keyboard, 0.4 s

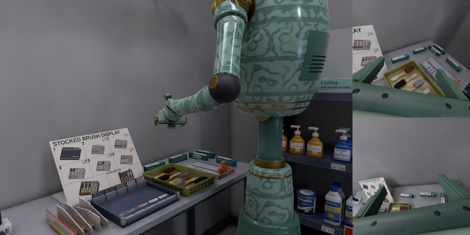R 226 38 1608, -87 38 31, 42 26 87, 110. L -37 196 1206, -13 41 90, 99 8 11, 110. Base. Camera 1338, 0 14 99, 100 3 0

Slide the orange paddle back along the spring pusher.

B 6 4 9.3
